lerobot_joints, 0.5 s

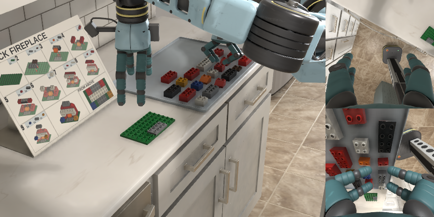R joints 80 114 -115 114 -80 51 14, 265 -451 984, 13 29 -95, -91 40 0, 27, tips 19 -21 109, 19 21 109, -19 21 109, -19 -22 109. L joints 125 61 -109 102 109 -98 130, 452 290 1274, 0 0 -100, 0 -100 0, 112, tips 19 66 131, 19 -66 131, -19 -66 131, -19 66 131. Torso joints 872. Base. Camera 315 1206 1726, 8 -87 -48, -100 -8 -1
{"right_j1.pos": 79.8, "right_j2.pos": 113.8, "right_j3.pos": -115.0, "right_j4.pos": 113.9, "right_j5.pos": -80.0, "right_j6.pos": 50.6, "right_j7.pos": 13.7, "right_grip.pos": 24, "right_thumb_x.pos": 18.6, "right_thumb_y.pos": -21.4, "right_thumb_z.pos": 109.0, "right_index_x.pos": 18.6, "right_index_y.pos": 21.4, "right_index_z.pos": 109.0, "right_middle_x.pos": -18.6, "right_middle_y.pos": 21.5, "right_middle_z.pos": 108.9, "right_ring_x.pos": -18.6, "right_ring_y.pos": -21.8, "right_ring_z.pos": 109.3, "left_j1.pos": 125.2, "left_j2.pos": 60.9, "left_j3.pos": -109.3, "left_j4.pos": 102.3, "left_j5.pos": 108.8, "left_j6.pos": -98.0, "left_j7.pos": 130.0, "left_grip.pos": 100, "left_thumb_x.pos": 18.6, "left_thumb_y.pos": 66.1, "left_thumb_z.pos": 131.0, "left_index_x.pos": 18.6, "left_index_y.pos": -66.1, "left_index_z.pos": 131.0, "left_middle_x.pos": -18.6, "left_middle_y.pos": -66.1, "left_middle_z.pos": 131.0, "left_ring_x.pos": -18.6, "left_ring_y.pos": 66.1, "left_ring_z.pos": 131.0, "t1.pos": 872.5, "forward.pos": 0.0, "left.pos": 0.0, "turn_left.pos": 0.0}

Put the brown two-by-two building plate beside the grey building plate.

{"right_j1.pos": 86.3, "right_j2.pos": 116.3, "right_j3.pos": -123.3, "right_j4.pos": 92.1, "right_j5.pos": -63.3, "right_j6.pos": 56.9, "right_j7.pos": -17.3, "right_grip.pos": 24, "right_thumb_x.pos": 18.6, "right_thumb_y.pos": -21.5, "right_thumb_z.pos": 109.1, "right_index_x.pos": 18.6, "right_index_y.pos": 21.1, "right_index_z.pos": 108.6, "right_middle_x.pos": -18.6, "right_middle_y.pos": 21.2, "right_middle_z.pos": 108.5, "right_ring_x.pos": -18.6, "right_ring_y.pos": -21.7, "right_ring_z.pos": 109.3, "left_j1.pos": 124.6, "left_j2.pos": 60.9, "left_j3.pos": -108.7, "left_j4.pos": 102.3, "left_j5.pos": 108.5, "left_j6.pos": -98.2, "left_j7.pos": 130.1, "left_grip.pos": 100, "left_thumb_x.pos": 18.6, "left_thumb_y.pos": 66.1, "left_thumb_z.pos": 131.0, "left_index_x.pos": 18.6, "left_index_y.pos": -66.1, "left_index_z.pos": 131.0, "left_middle_x.pos": -18.6, "left_middle_y.pos": -66.1, "left_middle_z.pos": 131.0, "left_ring_x.pos": -18.6, "left_ring_y.pos": 66.1, "left_ring_z.pos": 131.0, "t1.pos": 873.0, "forward.pos": 0.0, "left.pos": -0.2, "turn_left.pos": 0.0}
